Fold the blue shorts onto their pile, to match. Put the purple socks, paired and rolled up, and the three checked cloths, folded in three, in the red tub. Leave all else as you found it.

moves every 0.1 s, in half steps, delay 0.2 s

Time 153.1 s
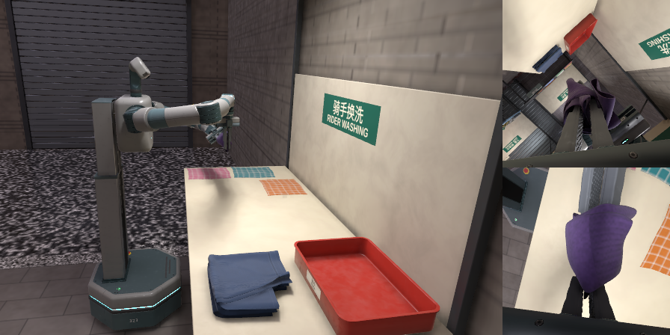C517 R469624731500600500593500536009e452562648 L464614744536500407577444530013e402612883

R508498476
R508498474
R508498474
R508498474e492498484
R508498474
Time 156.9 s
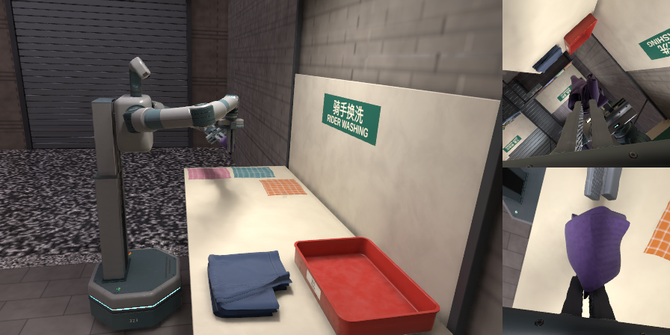C517 R475624716500600500593500536009e447563635 L464614744536500407577444530013e402612881

B503477500
hold
R494494512500500500500
B500502500
R494494510 B500500501
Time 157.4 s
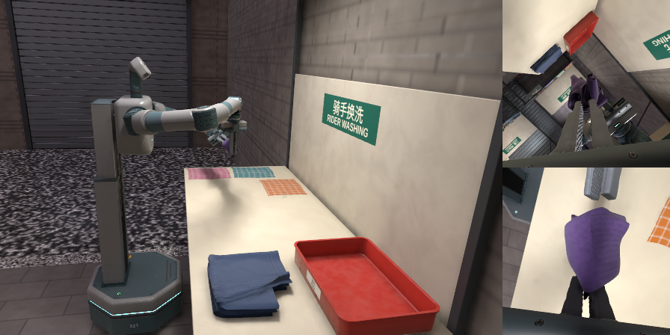C517 R480624704500600501593500536009e450563626 L469614731536501407577444530013e405612873

B500498500
B500496499
B501495499
B501495500
B501495501
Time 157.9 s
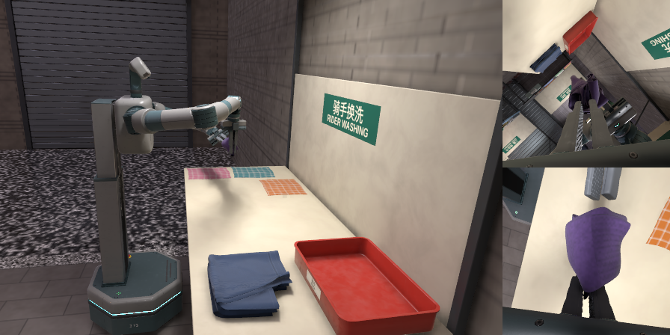C517 R479624705500600500593500536009e450563625 L468614733536500407577444530013e406612872

B501495501
B501494500
B501493500
B501493500
B501493500
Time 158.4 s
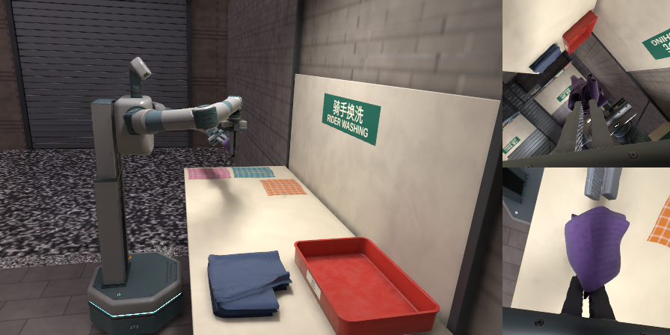C517 R480624703500600500593500536009e452563622 L469614731536500407577444530013e407612869

B501492500
B501491500
B501491500
B501491500
B501490500
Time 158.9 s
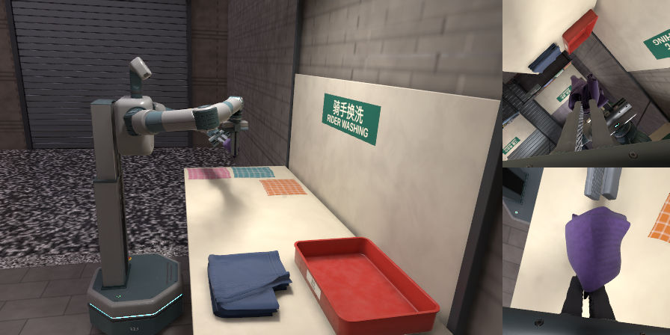C517 R482624698500600500593500536009e453563618 L471614726537500407577444530013e408612865

B501490500
B501490500
B502490500
B502489500
B502489500
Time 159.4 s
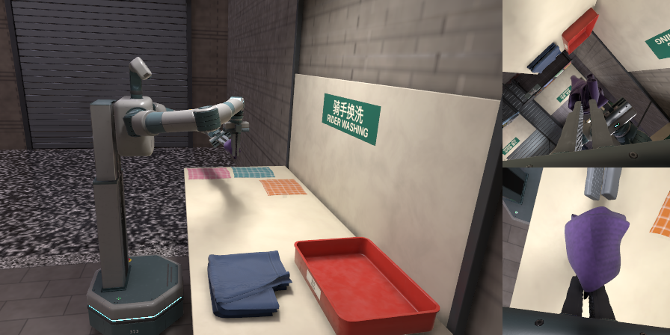C517 R483624693500600500593500536009e455563613 L472614721537500407577444530013e410612860

B501489500
B501489500
B501489500
B502489500
B502488500
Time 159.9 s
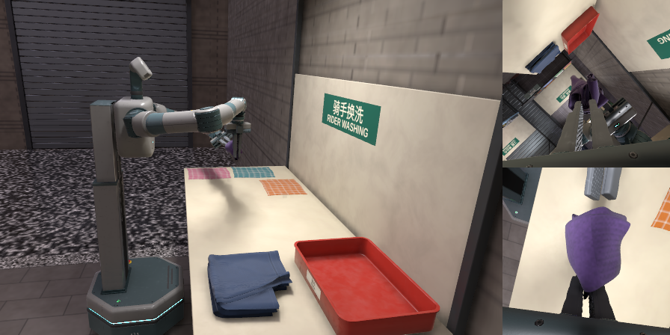C517 R485624688500600500593500536009e457563608 L474614716537500407577444530013e412612854

B502488500
B501489500
B501490500
B501489500
B502489500
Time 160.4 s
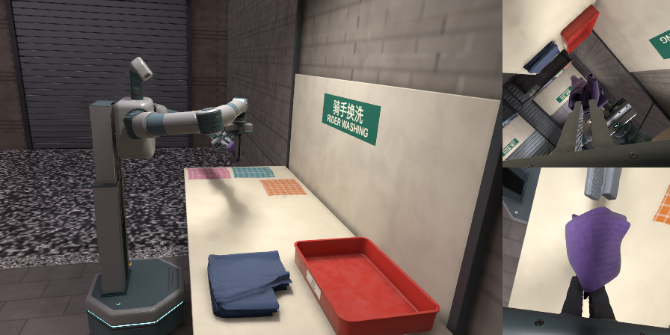C517 R487624682500600500593500536009e459563602 L476614710537500407577444530013e414612848

B502490500
B501490500
B501490500
B501490500
B501491500
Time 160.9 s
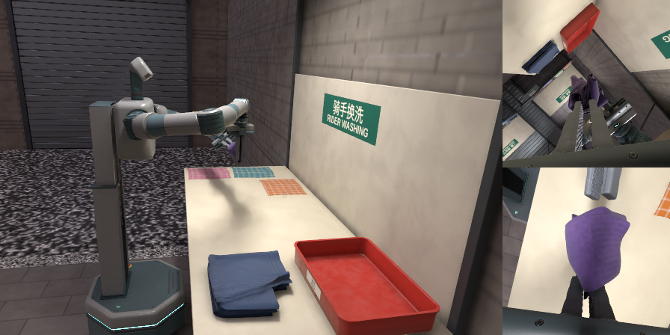C517 R489624677500600500593500536009e460563597 L478614705537500407577444530013e415612843

B501492500
B501492500
B501492500
B501493500
B501493500
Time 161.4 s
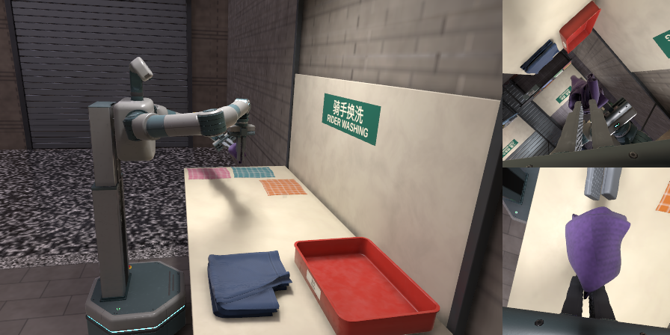C517 R490624673500600500593500536009e462563592 L480614700537500407577444530013e417612839

B501494499
B501494500
B501495500
B501495500
B501496500
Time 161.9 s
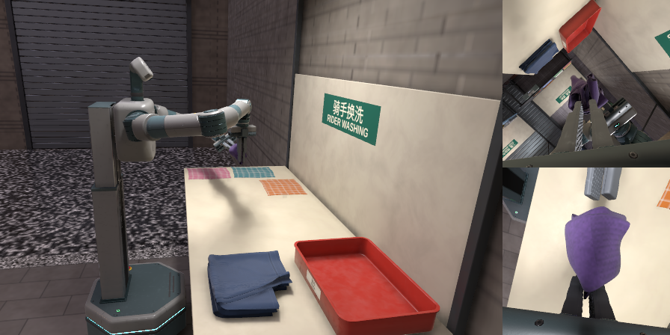C517 R491624670500600500593500536009e463563589 L481614697536500407577444530013e418612836

B500497500
B500498500
B500498500
hold
hold
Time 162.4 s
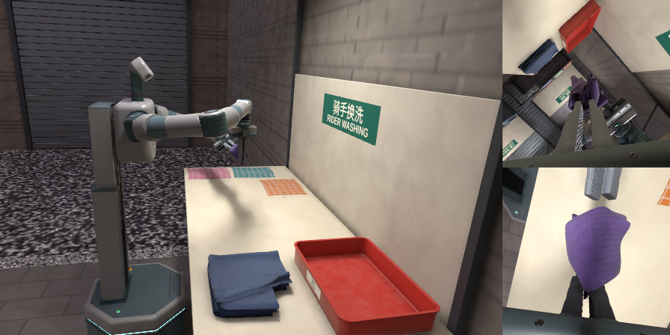C517 R492624668500600500593500536009e463563588 L481614695536500407577444530013e419612834

B501495500
B502484500
B504473500
B504472500
B502483500
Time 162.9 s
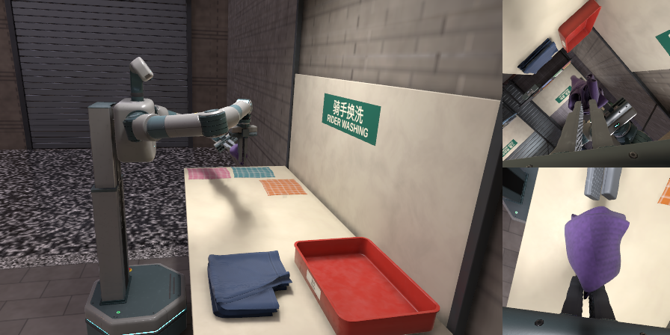C517 R493623665500600499593500536009e466563582 L482614693537499407577444531013e420612829

hold
B500500500
hold
B500499500
B501497499
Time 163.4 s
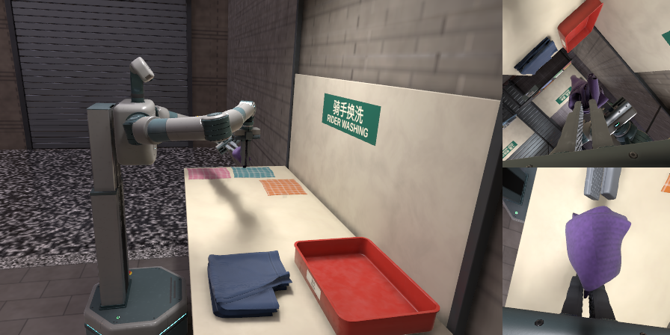C517 R495623658500600500593500536009e467563578 L484614686537500407577444530013e421612825

B501495499
B501495500
B500495500
B500495500
B501495500
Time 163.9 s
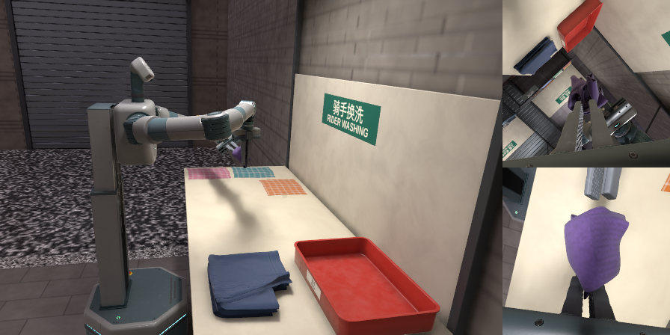C517 R496624655500600500593500536009e468563576 L486614683536500407577444530013e423612822

B501494501
B501493500
B501493500
B501492500
B501492500
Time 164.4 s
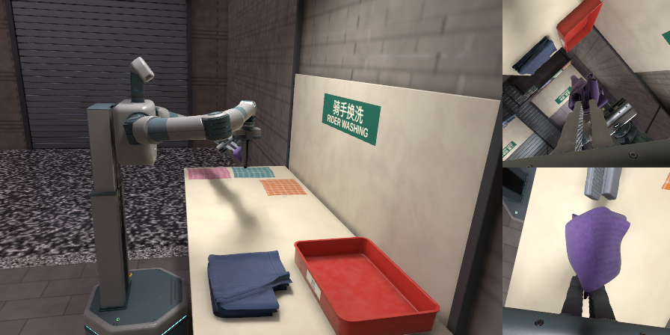C517 R497624653500600500593500536009e469563573 L486614681536500407577444530013e424612819

B501491500
B501491500
B501490500
B502490500
B502490500
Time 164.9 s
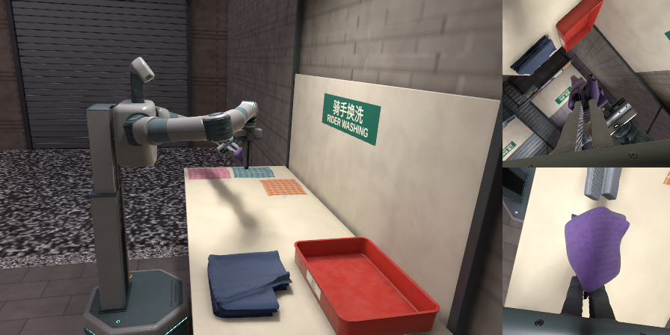C517 R499624649500600500593500536009e470563568 L488614676536500407577444530013e425612815

B502490500
B501490500
B501489500
B501489500
B502489500
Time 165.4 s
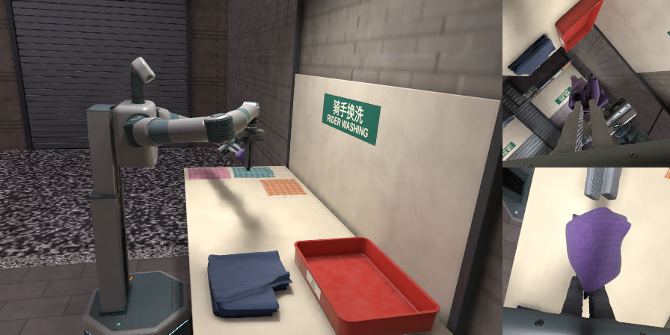C517 R501624644500600500593500536009e472563563 L490614671536500407577444530013e427612809

B502489500
B502489500
B501489500
B501489500
B501488500
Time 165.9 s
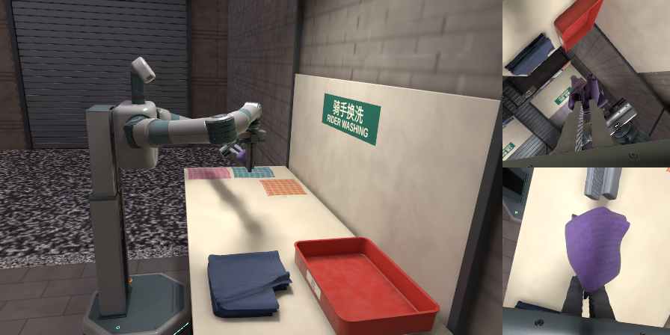C517 R503624638500600500593500536009e474563557 L492614666536500407577444530013e429612804

B502489500
B502489500
B502489500
B501489500
B501490500
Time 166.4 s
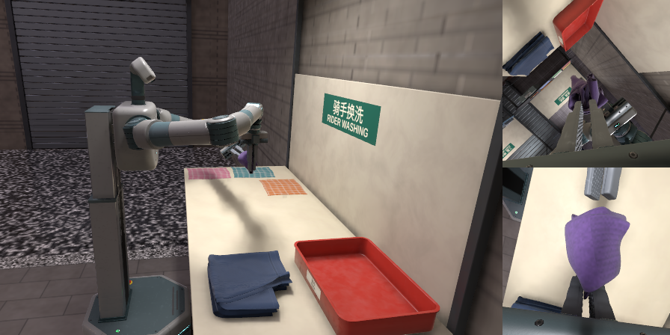C517 R505624632500600500593500536009e476563552 L494614659536500407577444530013e431612798

B501490500
B501491500
B501491500
B502491500
B502491500
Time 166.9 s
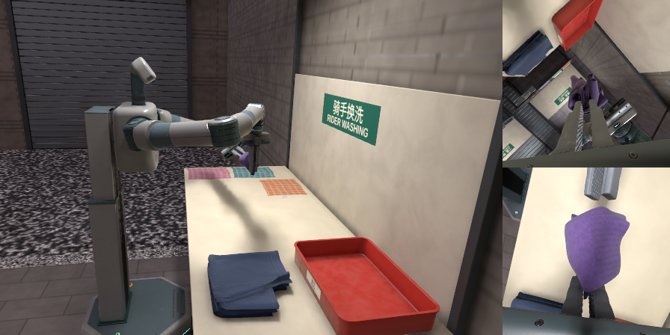C517 R506624627500600500593500536009e478563547 L495614655536500407577444530013e433612793

B501492500
B501493500
B501493500
B501493500
B500494500
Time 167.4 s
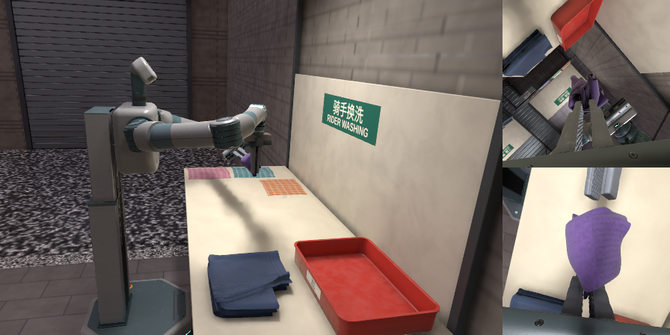C517 R508624623500600500593500536009e479563543 L497614650536500407577444530013e434612789

B500495500
B501495500
B501496500
B501496500
hold
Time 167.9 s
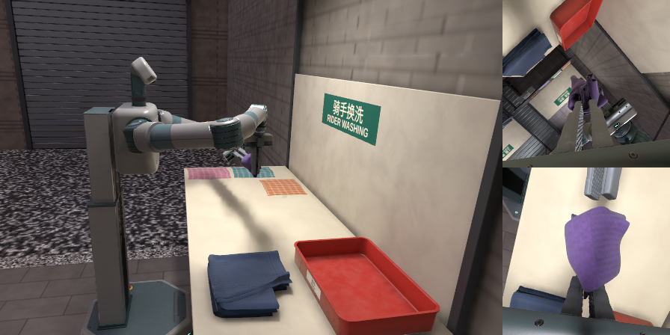C517 R508623620500600500593500536009e480563540 L498614648536500407577444530013e435612787

B500498500
B500498500
hold
B500498500
B501491500
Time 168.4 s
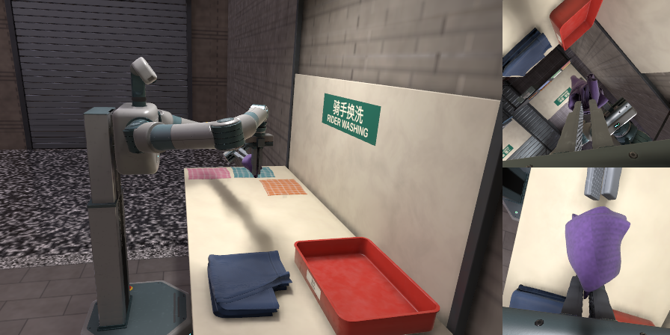C517 R509624619500600500593500536009e480563539 L498614647536500407577444530013e435612785

B503479500
B504471500
B503475500
hold
hold
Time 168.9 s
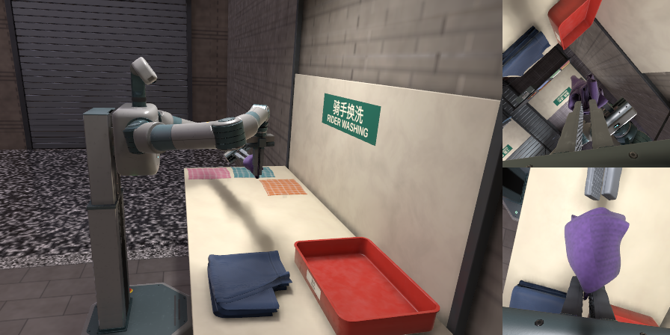C517 R512624611500600500593500536009e484563530 L501614639536500407577444530013e439612776

B500501500
hold
B501499500
B501497499
B501495499
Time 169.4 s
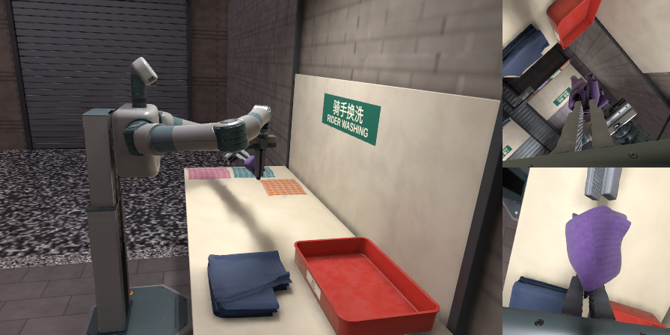C517 R512623610500600500593500536009e484563529 L501614638537499407577444530013e439612776

B500495500
B500495501
B501494501
B501494500
B501494499
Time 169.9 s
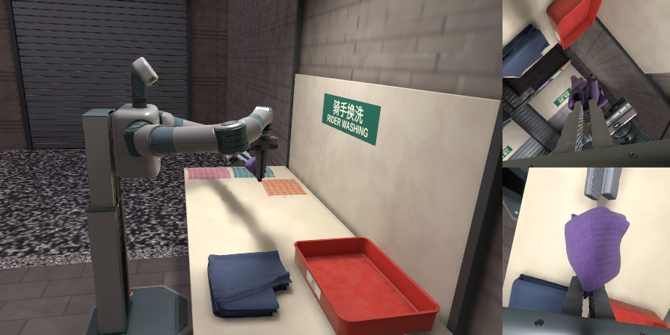C517 R513623607500600500593500536009e485563527 L502614634536500407577444530013e440612773

B501493500
B501492500
B501492500
B501492500
B501491500
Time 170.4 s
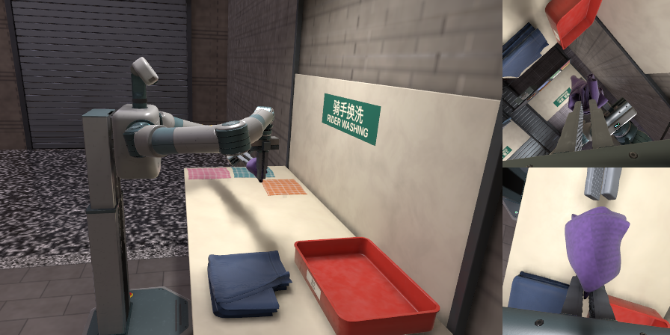C517 R514624603500600500593500536009e486563523 L504614631536500407577444530013e441612769

B501491500
B502490500
B502490500
B501490500
B501490500
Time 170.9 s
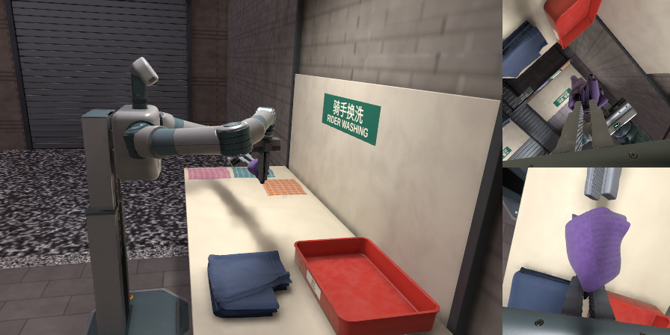C517 R516624599500600500593500536009e488563518 L505614626536500407577444530013e443612765

B501489500
B502489500
B502489500
B502489500
B501489500
